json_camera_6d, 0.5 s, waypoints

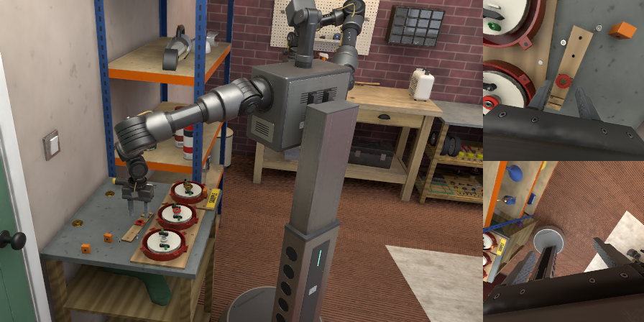R 245 -388 1972, -7 90 44, 77 -23 60, 110. L -399 205 1547, -7 90 44, -99 -12 7, 48. Base. Camera 949, 7 -90 -44
{"right": {"position": [0.245, -0.388, 1.972], "rotation": [-0.633, -0.380, 0.674, 0.770, -0.228, 0.595], "gripper": 0.110}, "left": {"position": [-0.399, 0.205, 1.547], "rotation": [-0.118, 0.430, -0.895, -0.990, -0.117, 0.074], "gripper": 0.048}, "base": [0.000, 0.000, 0.000]}

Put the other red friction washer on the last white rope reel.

{"right": {"position": [0.245, -0.388, 1.972], "rotation": [-0.634, -0.380, 0.674, 0.770, -0.228, 0.596], "gripper": 0.110}, "left": {"position": [-0.400, 0.233, 1.560], "rotation": [-0.118, 0.430, -0.895, -0.990, -0.117, 0.075], "gripper": 0.048}, "base": [0.000, 0.000, 0.000]}
